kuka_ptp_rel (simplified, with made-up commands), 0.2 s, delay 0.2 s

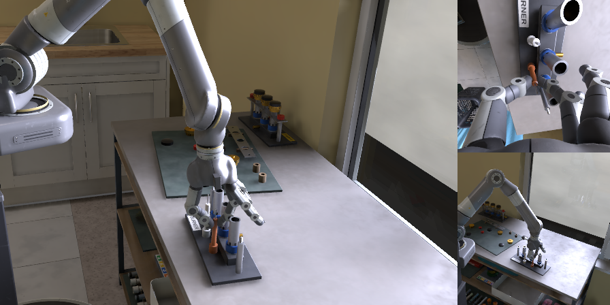R joints 36 41 -28 110 30 40 -80, 347 -450 105, 10 -4 -99, 92 -38 11, 5, tips 0 -14 174, 30 95 175, 0 14 177, -30 103 173. Torso joints 816. Base. Camera -284 -1272 759, 57 71 -42, 80 -60 6

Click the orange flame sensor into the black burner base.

PTP_REL {A1 -0.23, A2 -0.66, A3 -0.42, A4 0.13, A5 -0.66, A6 0.57, A7 0.17}
GRIP(0.0)
